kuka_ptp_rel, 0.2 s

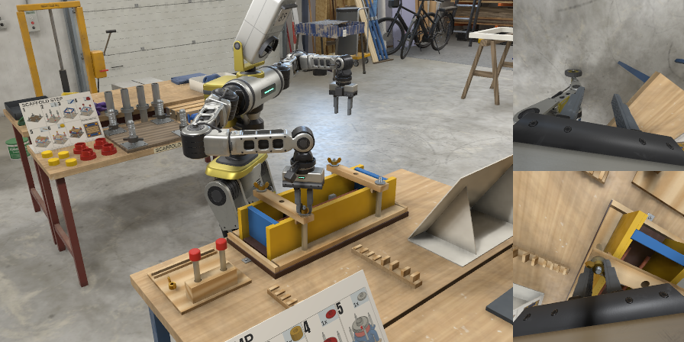R joints 71 77 -72 103 -95 90 105, 405 -400 973, 1 0 -100, -98 -19 -1, 20. L joints 85 102 -78 130 -84 95 110, 268 399 1031, 0 0 -100, 99 -15 0, 50. Torso joints 451. Base. Camera 857 -1526 1604, -43 81 -39, 89 45 -5

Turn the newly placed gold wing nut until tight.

R: PTP_REL {A1 -0.05, A2 0.17, A3 0.01, A4 0.32, A5 -0.20, A6 -0.24, A7 0.23}
R: GRIP(0.0)
